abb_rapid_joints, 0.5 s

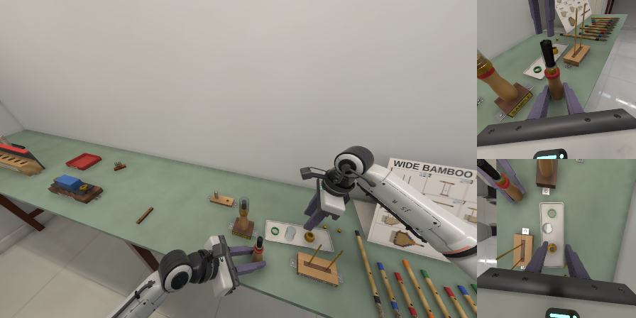R joints 58 30 -56 92 -115 99 -33, 504 -140 96, 4 12 -99, 99 -12 3, 45. L joints -12 21 -26 123 37 -50 152, 379 9 24, 48 -68 -55, -82 -57 0, 34. Torso joints 390. Base. Camera 155 19 574, 78 18 -60, 22 -97 0
T_ROB_R: MoveAbsJ [58.2,30.0,-55.7,91.8,-114.9,99.2,-33.1], vmax, fine, tool0;
T_ROB_R: g_MoveTo 44.6;
T_ROB_L: MoveAbsJ [-12.3,21.2,-26.0,122.9,36.8,-49.9,151.8], vmax, fine, tool0;
T_ROB_L: g_MoveTo 34.2;
Set_torso [390.4];
Set_base [0.0,0.0,0.0];

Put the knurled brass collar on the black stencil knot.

T_ROB_R: MoveAbsJ [58.7,29.4,-60.7,88.9,-118.1,101.2,-36.5], vmax, fine, tool0;
T_ROB_L: MoveAbsJ [-12.3,21.2,-26.0,122.7,36.6,-50.0,151.7], vmax, fine, tool0;
T_ROB_L: g_MoveTo 24.3;
